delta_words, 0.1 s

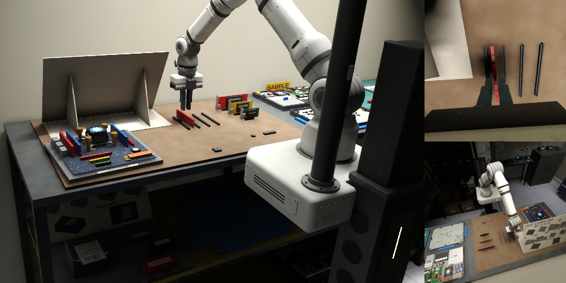R -69 506 1507, 0 100 0, 85 0 52, 12. Base. Camera 1430, 2 39 92, 100 -6 0

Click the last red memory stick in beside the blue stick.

R down 5 tipaway 1 tipright 1 B500500500
